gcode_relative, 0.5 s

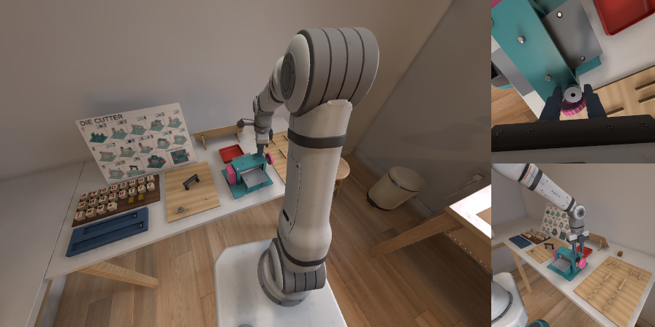R 515 -34 133, 0 0 -100, 98 -18 0, 32. Base. Camera 1 135 657, 65 -13 -75, -19 -98 0

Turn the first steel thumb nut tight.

G91 G1 X0.1 Y-0.9 Z-0.7 A0.2 B0.1 C60.1 S32.1
